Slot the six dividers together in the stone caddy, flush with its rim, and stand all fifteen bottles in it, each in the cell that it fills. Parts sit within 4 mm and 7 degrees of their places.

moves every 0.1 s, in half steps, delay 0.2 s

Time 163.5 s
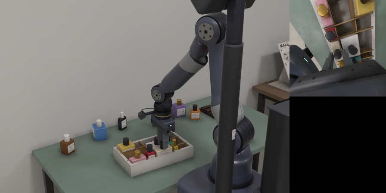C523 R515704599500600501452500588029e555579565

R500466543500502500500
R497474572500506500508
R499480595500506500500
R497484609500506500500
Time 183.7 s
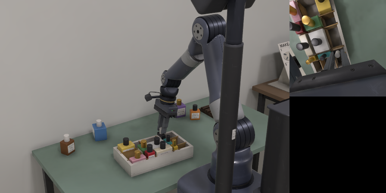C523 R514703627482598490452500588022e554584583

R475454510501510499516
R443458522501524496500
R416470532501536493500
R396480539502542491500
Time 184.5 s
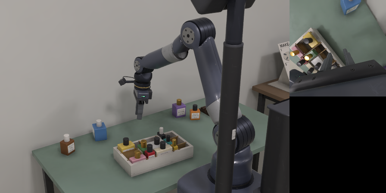C523 R481691641490600499497500600038e540590586

R389508541499548492500
R393514539499546492500
R399520536498542493500
R421524529500534494500
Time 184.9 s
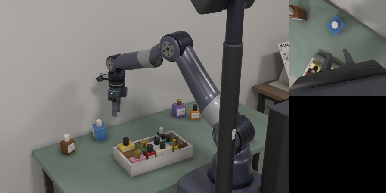C523 R460693649497600501528500596038e521606596

R440526522500526497500
R464522514500514500500
R485518508500506500500
R497508503
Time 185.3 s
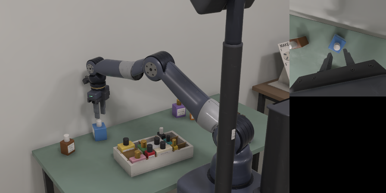C523 R445699655501600500546500589038e510624601

hold
hold
hold
hold
hold
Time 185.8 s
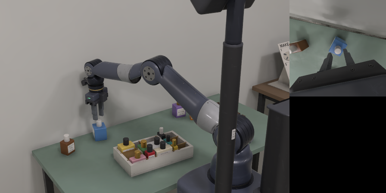C523 R445700655501600500547500588038e509626602

hold
R504508501
R504518501
R503530500
R501532499
R503528500
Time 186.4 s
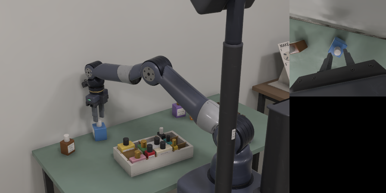C523 R445704655501600500547500588038e509627602

R503518500
R503510500
hold
hold
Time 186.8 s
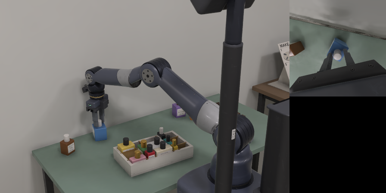C523 R445709655501600500547500588038e508629603

R503496500500500500462
hold
hold
hold
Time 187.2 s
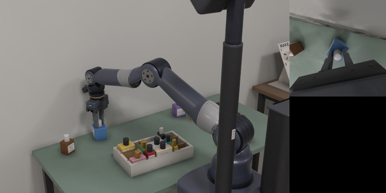C523 R445709655501600500547499588023e508629603

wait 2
R501484499
R504464496500502500500
R512432487501510501500
R524410470500520500500
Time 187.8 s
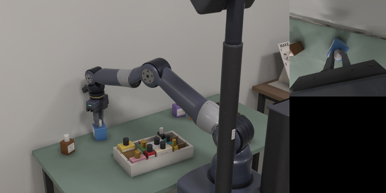C523 R445707655501600500547500588023e509627602

R538406448500534500500
R551416427499546501500
R560430414499554501500
R564444410499560499500
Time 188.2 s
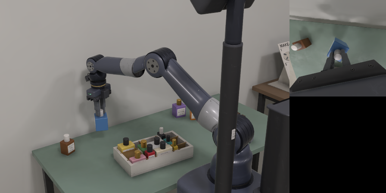C523 R451689647501600500564499577023e517608593

R565458408499562499500
R565470405500562500500
R565480408500562500500
R566486407499562499500
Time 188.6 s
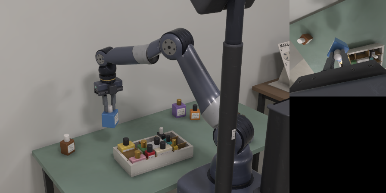C523 R464678626500600500591500542023e532591579

R565498408497562500500
R561510413499560501500
R552526426499550499500
R541540445499538499500
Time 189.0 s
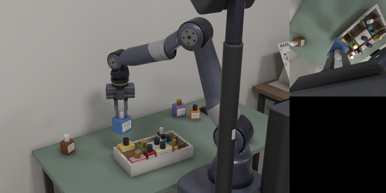C523 R479678603500600500599500490023e545582566

R522554469500520500500
R509558490500506500500
R501546501
R501528501
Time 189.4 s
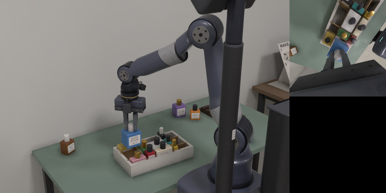C523 R484688595500600500596500473023e545581565

R501510501
R503502500
hold
hold
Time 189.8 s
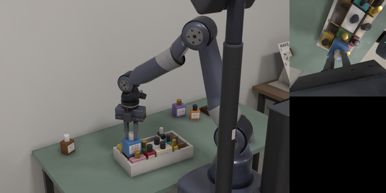C523 R484693596500600500596500473023e543582566

hold
R503502500
R503506500
R503510500
R503510500
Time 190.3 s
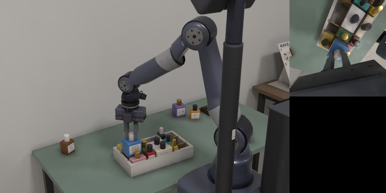C523 R484694595500600500596500473023e543582566

R503508500
R501508499
R500508500
R501510501
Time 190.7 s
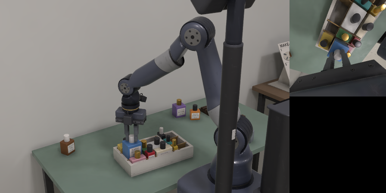C523 R484697595500600500596500473023e541583567

R501510501
R503508500
R503508500
R503508500
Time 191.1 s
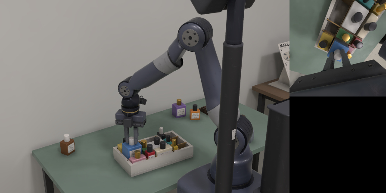C523 R484699595500600499596499473023e540584568

R501508501
R503510500
R503510500
R501508499
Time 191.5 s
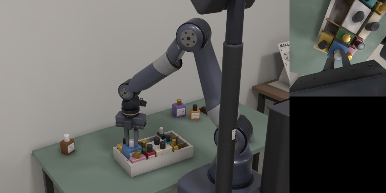C523 R484702595500600500596500473023e538584568

R500508500
R501510501
R503508500
R503506500
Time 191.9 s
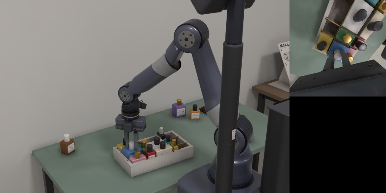C523 R484704595500600500596500473023e537585569

hold
hold
R503502500500500500510
R503502500500500500506
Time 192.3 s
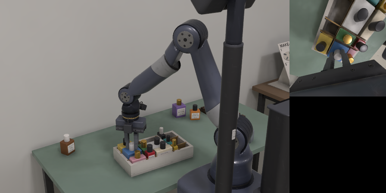C523 R484705595500600499596500473023e536586569

hold
hold
R501496501
R501484501
R503470500
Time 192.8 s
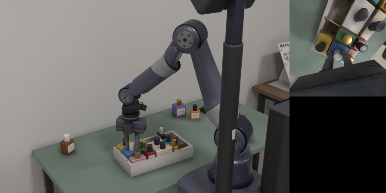C523 R484705595500600499596499473029e536586569

R511462502
R523460507
R555466516500496500500
R584474526500492500508
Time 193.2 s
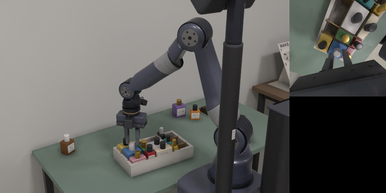C523 R486698596500600499596500473029e542583567

R604482533500492500500
R613486536500492500500
R616490538501490499500
R617494537501490499500
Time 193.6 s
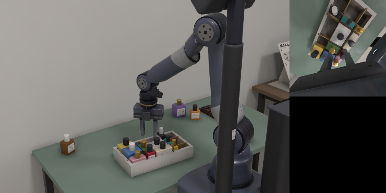C523 R507694602500600499598500478037e557578564

R617498537501490499500
R619500538501490499500
R619500538501490499500
R616502538500490497500
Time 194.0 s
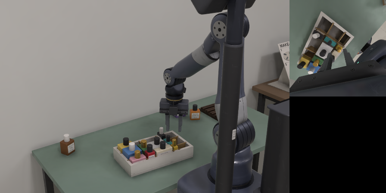C523 R533693610499600500599501486037e568576559

R616504538500490497500
R616506538501490499500
R616510538501492499500
R617512540501492499500
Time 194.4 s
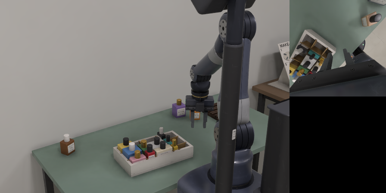C523 R558694617499600499600501494037e572576558

R613516538500490497500
R606518535500490497500
R585520530501492499500
R564522522
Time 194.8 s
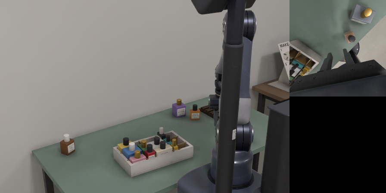C523 R585698625499600499600501501037e575577567

R541522514501498496500
R520516507500498497500
R509508502
hold
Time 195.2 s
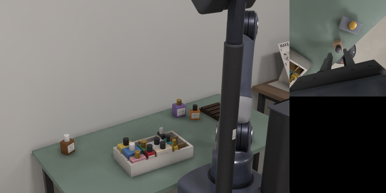C523 R592701627500600499600500503037e579579574

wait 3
R499500501
R497500500
hold
R500500500
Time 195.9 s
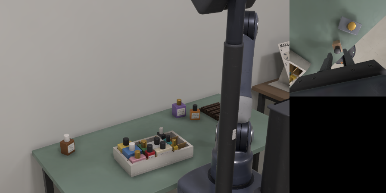C523 R593702628500600499600500503037e579579575

hold
R500500500
R500502500
R500510500
R500520500500498500500
R500526500
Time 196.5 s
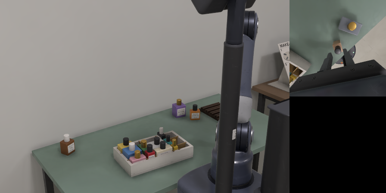C523 R592702628500600499600500503037e579579575

R500528500
R501524499
R501516499
hold
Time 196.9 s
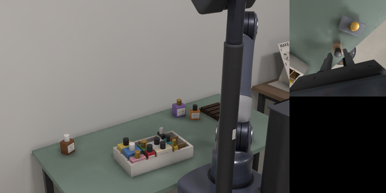C523 R592708628500600499600500504037e580581581

hold
R500500500501500499463
hold
hold
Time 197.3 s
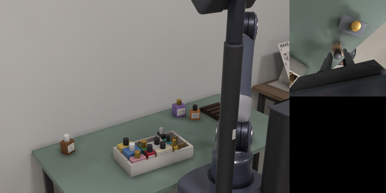C523 R593710628500600499600500504037e580581581

hold
hold
hold
R500484500
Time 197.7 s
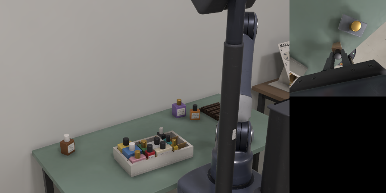C523 R592710628501600500600499504023e580581581

R496464499
R477440496500496500500
R453422493500494500500
R424422486500490500500
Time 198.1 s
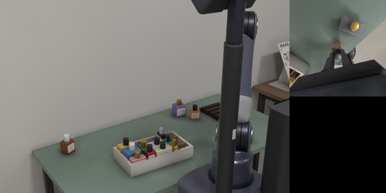C523 R590702627501600500600499505023e578579574

R403434483499488501500
R390446483499486501500
R383456482500484503500
R378468481500484503500
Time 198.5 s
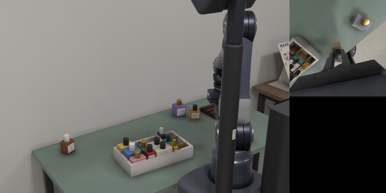C523 R570687625501600500599499513023e573576558

R376476481499484501500
R377482482499484501500
R376486481499484501500
R374492479500482503500
